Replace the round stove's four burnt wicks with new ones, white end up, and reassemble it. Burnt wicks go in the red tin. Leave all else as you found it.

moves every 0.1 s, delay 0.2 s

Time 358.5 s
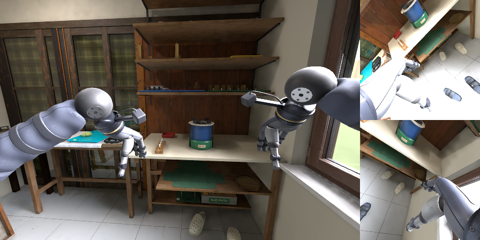C510 R567544341500600500526500596096t515488623i521606624m504606625r487607622l472604602e612531265 L463553347500600500474500404096t515512623i521394624m504394625r487393622l472396602e390545300 E515511

hold
E509506
E532521
E564543
E597564
E622580
E634589
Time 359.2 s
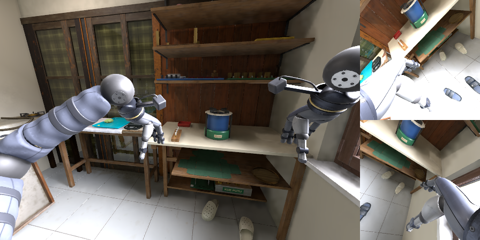C519 R592540323500600500548500588096t515488623i521606624m504606625r487607622l472604602e618528239 L492549352500600500452500412096t515512623i521394624m504394625r487393622l472396602e410541323 E529519

E633588
E617578
E589559
E553535
hold
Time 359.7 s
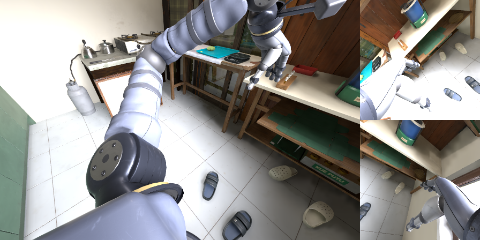C543 R632530254500600500590500543096t515488623i521606624m504606625r487607622l472604602e604518171 L568539337500600500410500457096t515512623i521394624m504394625r487393622l472396602e485531361 E564543

hold
hold
hold
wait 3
R500497500 L500497500
R500492500e500493500 L500492500e500493500
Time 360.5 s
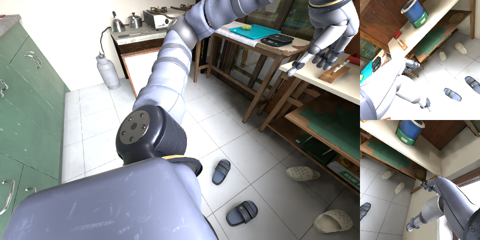C548 R634528238500600500595500531096t515488623i521606624m504606625r487607622l472604602e596516159 L582537328500600500405500469096t515512623i521394624m504394625r487393622l472396602e503529363 E572548

R500487500e500486499 L500487500e499486500
R499483500e500482499 L499483499e499482500
R499479499e500480500 L499479499e501480500
R500474500e500478501 L500474500e502478499
R500476500e500478501 L500475500e501478499
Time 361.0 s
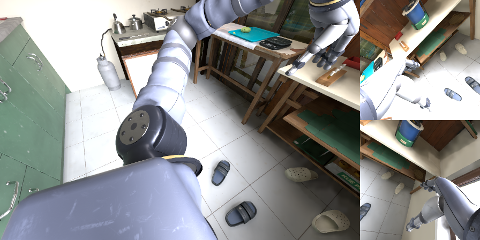C548 R634527238500600500595500531096t515488623i521606624m504606625r487607622l472604602e596516159 L582537328500600500405500469096t515512623i521394624m504394625r487393622l472396602e503529363 E572548

R500479500e500479500 L500479500e500479500
R500479500e500479500 L500479500e500479500
R500479500e500479500 L500479500e500479500
R500479500e500479500 L500479500e500479500
R500479499e500479500 L500479500e500479500
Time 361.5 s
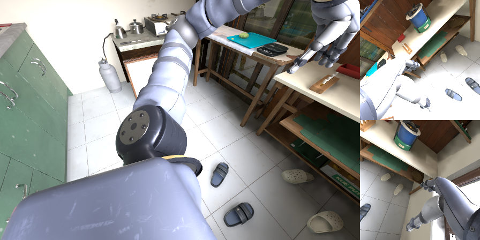C548 R634526238500600500595500531096t515488623i521606624m504606625r487607622l472604602e596516160 L582535328500600500405500469096t515512623i521394624m504394625r487393622l472396602e503530362 E572548

R500480500e500480499 L500480500e499480500
R500480500e500480500 L500480500e499480500
R500481500e500481500 L500481500e499481500
R500482500e500482499 L500482500e500482500
R500481500e500481500 L500482500e500482500
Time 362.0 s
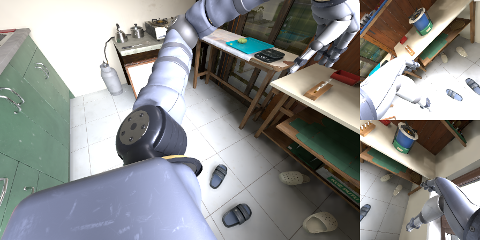C548 R634526238500600500595500531096t515488623i521606624m504606625r487607622l472604602e596515160 L582535328500600500405500469096t515512623i521394624m504394625r487393622l472396602e503528362 E572548

R500481499e500481500 L500481500e500481500
R500481500e500481500 L499480500e500481500
R500481500e500481500 L499481500e500481500
R499481500e500481500 L500482500e500481500
R500481500e500481500 L500481500e500481500
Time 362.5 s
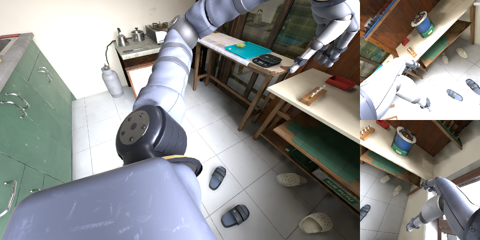C548 R634526238500600500595500531096t515488623i521606624m504606625r487607622l472604602e595516160 L582535328500600500405500469096t515512623i521394624m504394625r487393622l472396602e503530362 E572548

R500481500e500481500 L500481499e500481500
R500482500e500482499 L500482499e500481500
R500485499e501483498 L500485500e499483501
R500491499e501487497 L500490500e498487501
R500496500 L500496500
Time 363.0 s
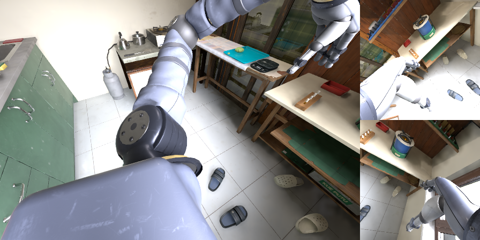C548 R634527238500600500595500531096t515488623i521606624m504606625r487607622l472604602e596515159 L582536328500600500405500469096t515512623i521394624m504394625r487393622l472396602e503529363 E572548

hold
hold
hold
R499499500
L499499500
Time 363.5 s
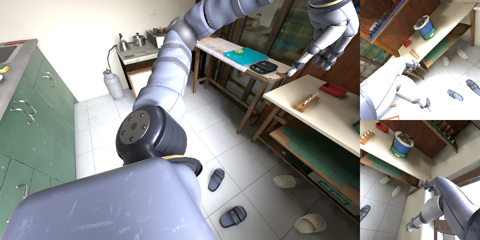C548 R634528238500600500595500531096t515488623i521606624m504606625r487607622l472604602e596516159 L582537328500600500405500469096t515512623i521394624m504394625r487393622l472396602e502529363 E572548

R496506494 L491498502
R491515488 L481497505
R485524479 L468496509
R480531473 L457496512
R477535470 L452497513
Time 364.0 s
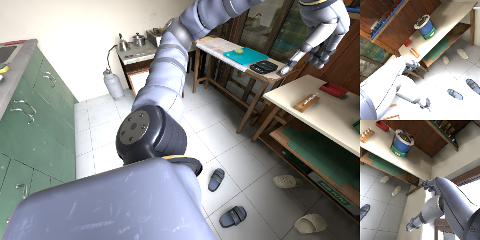C548 R630535232500600500595500531096t515488623i521606624m504606625r487607622l472604602e595520152 L574536331500600500405500469096t515512623i521394624m504394625r487393622l472396602e496531364 E572548

R477536469 L451498514
R478535470 L452500514
R479534471e483516465 L452501514
R482528476e484513471 L452501514
R486519482 L454502513
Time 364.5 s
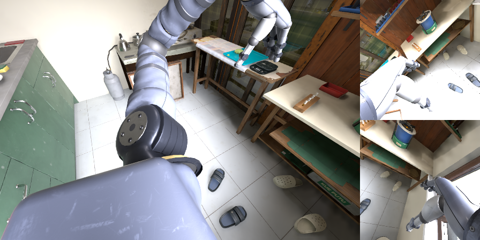C548 R618554216500600500595500531096t515488623i521606624m504606625r487607622l472604602e589531131 L547536338501600500405501469096t515512623i521394624m504394625r487393622l472396602e474541365 E572548

R493511491 L463504511
R499504498 L474503509
L487502505
hold
hold
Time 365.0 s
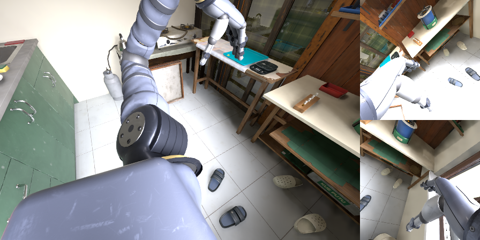C548 R615560211500600500595500531096t515488623i521606624m504606625r487607622l472604602e586535125 L530538343501600500405501469096t515512623i521394624m504394625r487393622l472396602e462549362 E572548

hold
hold
L500500501 E490500
E468499
E437498
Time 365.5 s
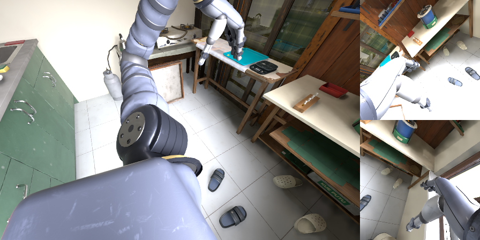C548 R615560212500600500595500532096t515488623i521606624m504606625r487607622l472604602e587535126 L529538344500600500405500468096t515512623i521394624m504394625r487393622l472396602e460550362 E571548

E406497
E379497
E359496
E347496
E343496
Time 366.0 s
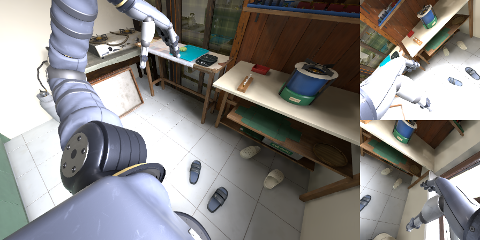C547 R609560270500600500567500574096t515488623i521606624m504606625r487607622l472604602e626535181 L469538342500600500433500426096t515512623i521394624m504394625r487393622l472396602e400550324 E542547

E349496
E364496
E387497
E416498
E450499
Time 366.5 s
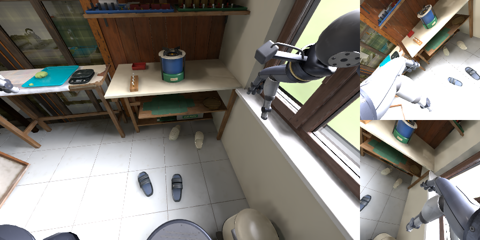C546 R547561334500600500494500600096t515488623i521606624m504606625r487607622l472604602e623535284 L398538285500600500506500400096t515512623i521394624m504394625r487393622l472396602e362550223 E497546

hold
hold
hold
hold
hold
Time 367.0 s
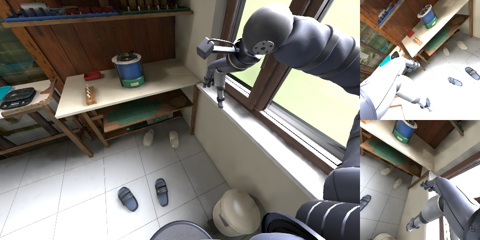C546 R528561340500600500477500597096t515488623i521606624m504606625r487607622l472604602e611536305 L389539266500600500523500403096t515512623i521394624m504394625r487393622l472396602e365550199 E487546

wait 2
B500500503
B501500509
B501500518
B502500525
L499500499 B502500532
B503500538
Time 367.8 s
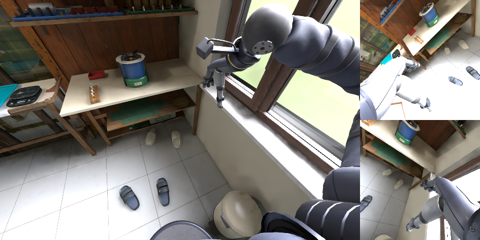C546 R528561340500600500477500597096t515488623i521606624m504606625r487607622l472604602e612536303 L389538266500600500523500403096t515512623i521394624m504394625r487393622l472396602e365550200 E487546

R499500500 L500500499 B503500544
L500500499 B504500550
B504500556
B504500561
B504500565
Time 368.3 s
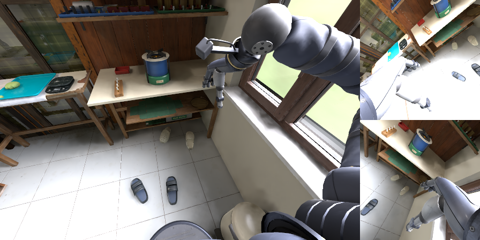C546 R528561341500600500477500597096t515488623i521606624m504606625r487607622l472604602e611536305 L389538266500600500523500403096t515512623i521394624m504394625r487393622l472396602e365551199 E487546

B505500569
L500500499 B506500573
R499500500 B506500577
B506500579
B506500581
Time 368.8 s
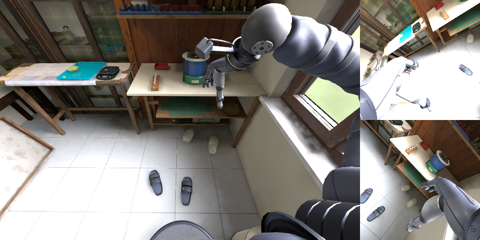C546 R528561341500600500477500597096t515488623i521606624m504606625r487607622l472604602e613536301 L389539266500600500524500403096t515512623i521394624m504394625r487393622l472396602e365551203 E487546

R500499499 B506501582
B506501583
B506501582
B506501581
B505501580
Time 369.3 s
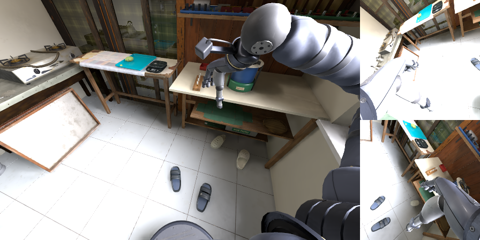C546 R528561340500600500477500597096t515488623i521606624m504606625r487607622l472604602e611535305 L389539266500600500523500403096t515512623i521394624m504394625r487393622l472396602e365551199 E487546

B505501578
B506501575
B506501572
B505501568
B504501563
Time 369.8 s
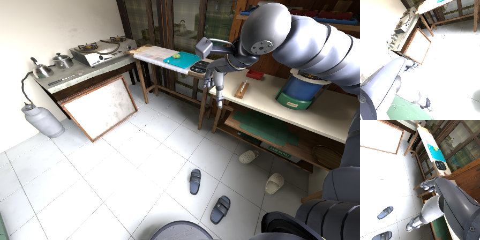C546 R528561340500600500477500597096t515488623i521606624m504606625r487607622l472604602e611535305 L389539266500600500523500403096t515512623i521394624m504394625r487393622l472396602e365551199 E487546

B504501558
B504501552
R501500500 B503501547
B502501541
B502500534
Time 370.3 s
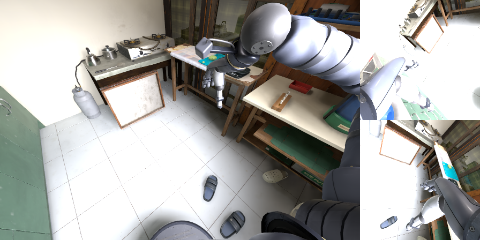C546 R528561340500600500477500597096t515488623i521606624m504606625r487607622l472604602e612535303 L389539266500600500523500403096t515512623i521394624m504394625r487393622l472396602e365551201 E487546

R501500499 L501499500 B502500527
B502500521
R501500500 L500500501 B501500514
R501500500 L500500501 B500500507
B503500502
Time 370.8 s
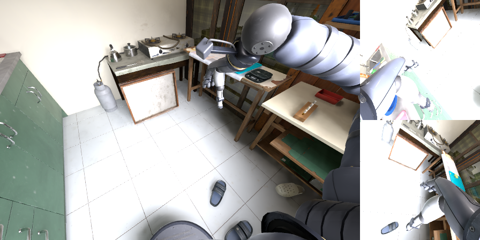C546 R528561340500600500477500597096t515488623i521606624m504606625r487607622l472604602e611536304 L389538266500600500523500403096t515512623i521394624m504394625r487393622l472396602e365550200 E487546

B511500500
B522500499
B532500498
B540500498
B548500498
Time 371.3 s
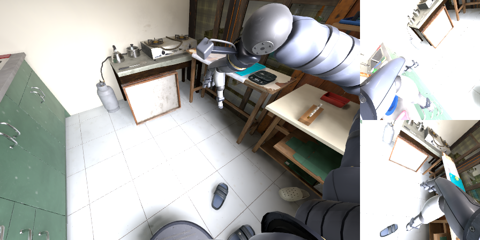C545 R528561341500600500477500597096t515488623i521606624m504606625r487607622l472604602e611536306 L389538266500600501524501403096t515512623i521394624m504394625r487393622l472396602e365551200 E487546

B555500498
B560500499
B563500499
B566500500
B567500500
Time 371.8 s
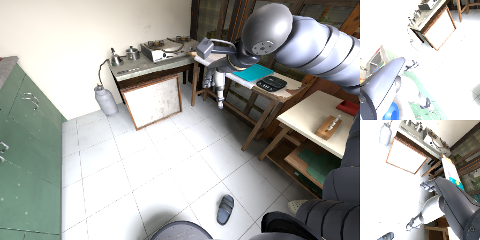C546 R528561340500600500477500597096t515488623i521606624m504606625r487607622l472604602e611536305 L389538266500600500524500403096t515512623i521394624m504394625r487393622l472396602e365551199 E487546

B565500501
B562500501
B559500501
B553500500
B546500500
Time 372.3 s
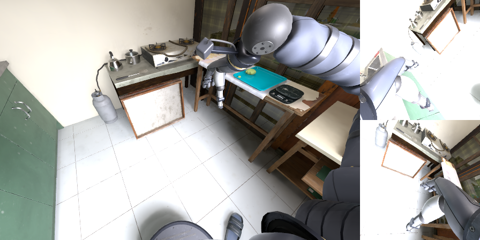C546 R528561340500600500477500597096t515488623i521606624m504606625r487607622l472604602e611536304 L389538266500600500523500403096t515512623i521394624m504394625r487393622l472396602e365550199 E487546

R501499498 B538500500
B529500501
B519500500
L501499497 B509500500
B505500497
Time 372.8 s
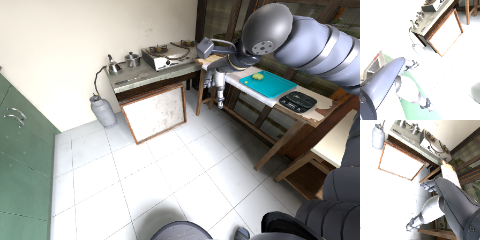C546 R528561340500600500477500597096t515488623i521606624m504606625r487607622l472604602e612535303 L389539266500600500523500403096t515512623i521394624m504394625r487393622l472396602e366550197 E487546

B511500488
B521500475
R500502505 L500501506 B532499461
L500502508 B541498449
R502502504 L501501506 B548497440
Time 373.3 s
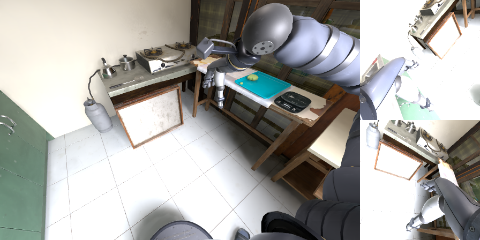C545 R528560341500600501477499597096t515488623i521606624m504606625r487607622l472604602e610536306 L389538266500600501524501403096t515512623i521394624m504394625r487393622l472396602e366551197 E487546

B553497434
B557496430
B560496426
L501500502 B561495425
B560495427
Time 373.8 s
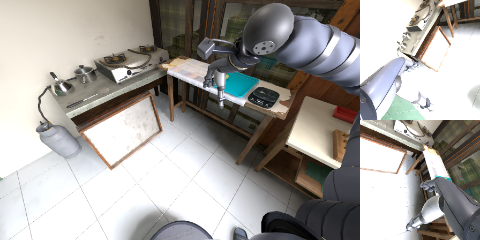C545 R529561340500600500477500597096t515488623i521606624m504606625r487607622l472604602e610536305 L389539267500600500523500403096t515512623i521394624m504394625r487393622l472396602e367550192 E487546

B558496432
B553497439
B546497444
L500499497 B539497452
B530498465
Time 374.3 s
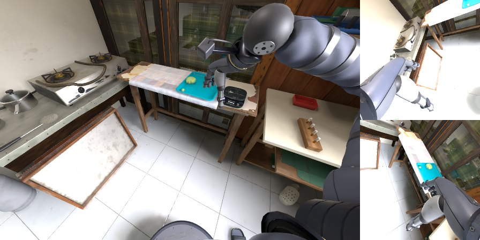C546 R529561340500600500477500597096t515488623i521606624m504606625r487607622l472604602e610536304 L390539266500600500523500403096t515512623i521394624m504394625r487393622l472396602e366550193 E487546

R500499498 L501499497 B520499478
B510499489
R499498496 L499499494 B506499493
B510499487
B519499474
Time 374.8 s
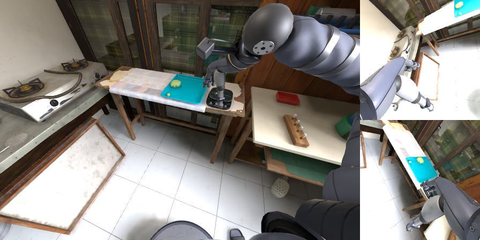C546 R528561340500600500477500597096t515488623i521606624m504606625r487607622l472604602e611536304 L390538266500600500523500403096t515512623i521394624m504394625r487393622l472396602e365550198 E487546

L501501506 B530498462
B539497453
R501502504 L501501506 B547497446
B552497440
B556496433
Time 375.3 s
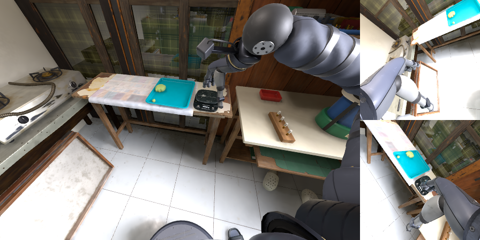C546 R528561340500600500477500597096t515488623i521606624m504606625r487607622l472604602e610536304 L390539266500600500523500403096t515512623i521394624m504394625r487393622l472396602e367550193 E487546

B558496428
R502501502 B558496428
B557496429
B554496432
B549496440
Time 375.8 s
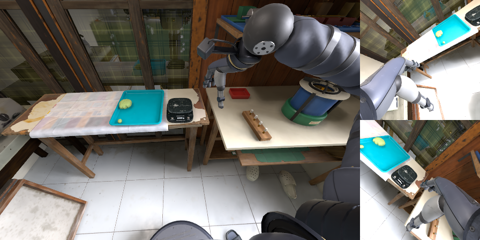C546 R529561340500600500477500597096t515488623i521606624m504606625r487607622l472604602e612536304 L390539266500600500523500403096t515512623i521394624m504394625r487393622l472396602e366550199 E487546

B542497449
B534498460
L500499497 B525498471
R499498497 B516499483
L500499495
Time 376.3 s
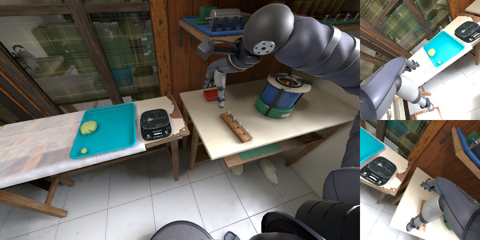C546 R529561340500600500477500597096t515488623i521606624m504606625r487607622l472604602e611536303 L390539266500600500523500403096t515512623i521394624m504394625r487393622l472396602e366550195 E487546

hold
hold
hold
hold
hold
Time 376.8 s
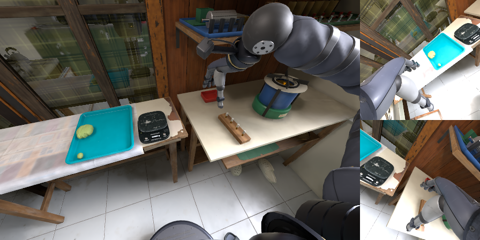C545 R528561341500600500477500597096t515488623i521606624m504606625r487607622l472604602e611536305 L389538266500600500523500403096t515512623i521394624m504394625r487393622l472396602e365550200 E487546

hold
hold
hold
hold
B501500499
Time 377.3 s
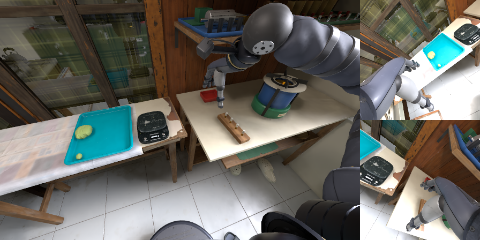C546 R528561340500600500477500597096t515488623i521606624m504606625r487607622l472604602e611536305 L389538266500600500523500403096t515512623i521394624m504394625r487393622l472396602e365550199 E487546

B505500491
B513500476
B522499461
R502502504 L501500506 B529499452
B534499447
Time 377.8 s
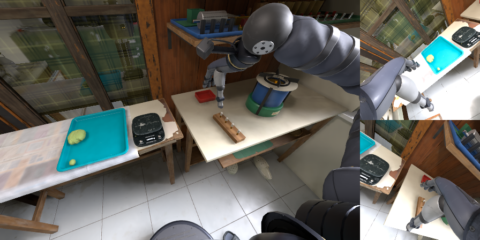C545 R528560341500600500477500597096t515488623i521606624m504606625r487607622l472604602e610536307 L389538266500600501524501403096t515512623i521394624m504394625r487393622l472396602e366551197 E487546

L501500502 B535499443
B533499442
B529499449
B522500460
B514500476
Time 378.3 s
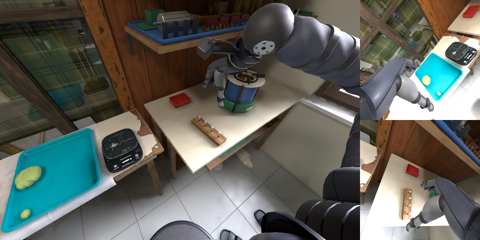C546 R529561340500600500477500597096t515488623i521606624m504606625r487607622l472604602e612536304 L390538266500600500523500403096t515512623i521394624m504394625r487393622l472396602e365550199 E487546

L499500496 B506500489
R498498496 B508500489
B520500476
R501501503 B535499462
B546498453
